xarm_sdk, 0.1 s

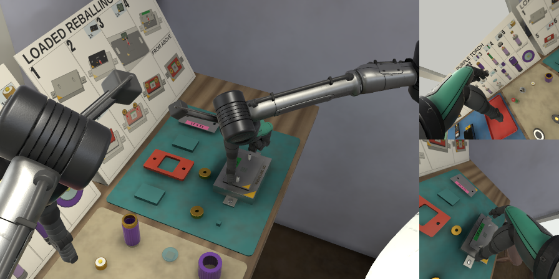R 453 -398 879, -4 -2 -100, 17 -98 2, 96, tips 15 -12 123, 24 106 124, 6 107 125, -10 40 66, -22 39 59. L 521 26 1102, 0 0 -100, -100 0 0, 96, tips 15 12 123, 21 -106 124, 4 -106 125, -13 -107 122, -28 -104 102. Base. Camera 219 187 1508, 34 -65 -68, -87 -48 3
right.set_servo_cartesian([452.7, -398.4, 879.0, 179.0, 2.6, 9.9])
right.set_gripper_position(850)
right.move_thumb(15.2, -12.4, 122.9)
right.move_index(23.6, 106.0, 123.8)
right.move_middle(6.4, 106.6, 125.4)
right.move_ring(-10.0, 40.2, 65.9)
right.move_little(-21.5, 39.1, 59.2)
left.set_servo_cartesian([521.2, 25.7, 1102.5, 179.9, 0.0, -90.0])
left.set_gripper_position(850)
left.move_thumb(15.1, 12.0, 123.1)
left.move_index(21.1, -105.7, 124.2)
left.move_middle(4.0, -106.2, 125.3)
left.move_ring(-12.5, -106.9, 121.6)
left.move_little(-28.1, -104.4, 102.2)
base.move(0.0, 0.0, 0.0)

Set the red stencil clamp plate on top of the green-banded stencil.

right.set_servo_cartesian([477.7, -388.7, 886.6, 178.7, 2.0, 26.9])
right.move_thumb(15.2, -12.6, 123.2)
right.move_index(23.7, 106.0, 123.8)
right.move_middle(6.2, 107.3, 124.6)
right.move_ring(-10.1, 40.8, 65.5)
right.move_little(-21.4, 39.4, 58.6)
left.set_servo_cartesian([521.0, 25.9, 1102.5, 180.0, 0.0, -90.0])
